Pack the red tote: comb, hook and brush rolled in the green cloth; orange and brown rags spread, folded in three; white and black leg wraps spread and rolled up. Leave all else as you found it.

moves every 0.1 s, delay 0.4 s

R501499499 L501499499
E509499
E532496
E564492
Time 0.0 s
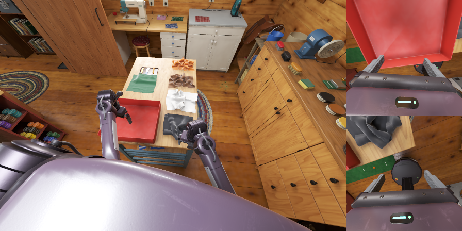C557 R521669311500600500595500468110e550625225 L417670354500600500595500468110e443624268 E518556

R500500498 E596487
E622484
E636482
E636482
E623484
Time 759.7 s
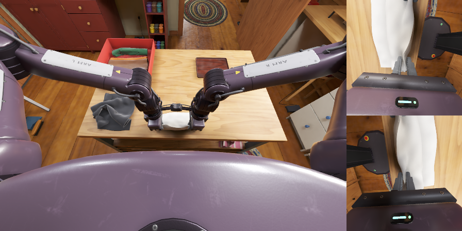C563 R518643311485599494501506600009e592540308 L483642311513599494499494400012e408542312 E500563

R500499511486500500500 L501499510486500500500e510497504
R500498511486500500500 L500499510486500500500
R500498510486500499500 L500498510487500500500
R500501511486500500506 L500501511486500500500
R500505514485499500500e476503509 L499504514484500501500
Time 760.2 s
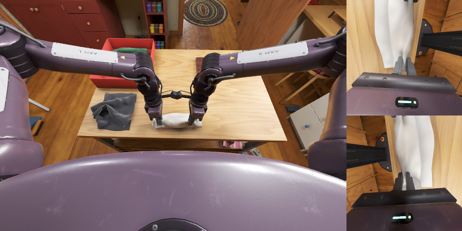C563 R518640315485594470501531595009e587540311 L483640315513594469499469405011e412542314 E500563

R500506516484499500500e469504510 L500506516484500501500
R500506517484500500500e467505510 L500507517484500500506
R500508515487501500500 L500508516486500500500
R500511513491500500500 L500510514490500500500
R500513512492500500500 L500513512493500500500
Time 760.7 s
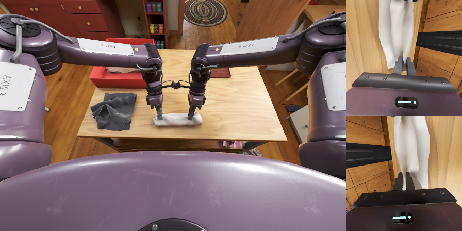C563 R518640321485582444501556583008e573543316 L483640321513582444499444417011e426545319 E500563

R500514512493500500500 L500514512494499500500
R500510510495500500500 L500510510495500500500e515502499
Le501496500
hold
R500504502
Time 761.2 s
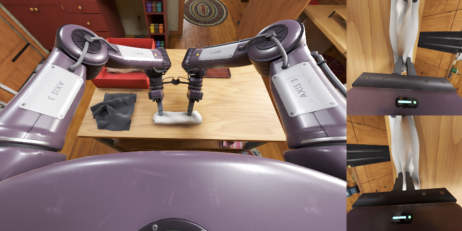C563 R518644327485570430500571571008e551550319 L483644328513570430500430429011e448552320 E500563

hold
hold
R500505504502500499500 L500505506502500501500
R500506505504500499510 L500506508503500501490
L500505506502499500500
R501504503501501500511 L500504504501499500511
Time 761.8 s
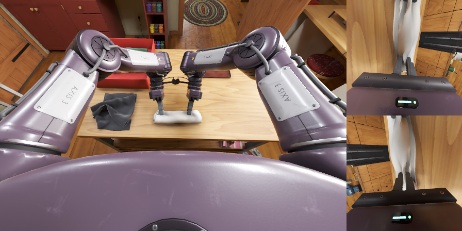C563 R518645328485569429500572570008e548551319 L483645328513569429499428430011e451552319 E500563

hold
L499503503
hold
L500502503
hold
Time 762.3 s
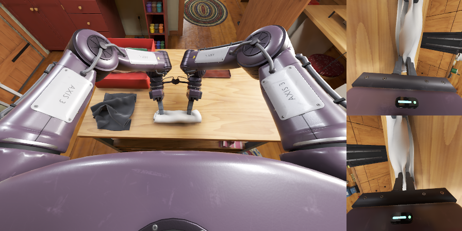C563 R518645329485572432501569572017e551550319 L483645329513571431500431428009e449552320 E500563

hold
R500503502
hold
hold
hold
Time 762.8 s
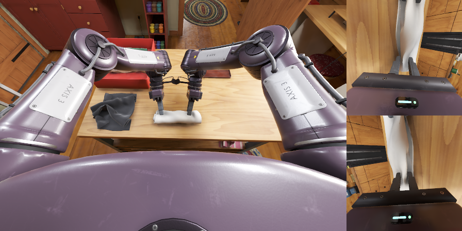C563 R518646329485572432501569572019e552550319 L483645329513572431500431428022e449552319 E500563

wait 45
R500502503500500500503 L500502503500500500500
R500500504503500500500 L500501504503501500500
R500498507507500500507 L500498506507501500504
R500496508509500500500 L500496507509500500500
R500495508509500500504 L500495508509500500508
R500493508510500500500 L500493508511500500500
R500490508512500500504 L500490508513500500512
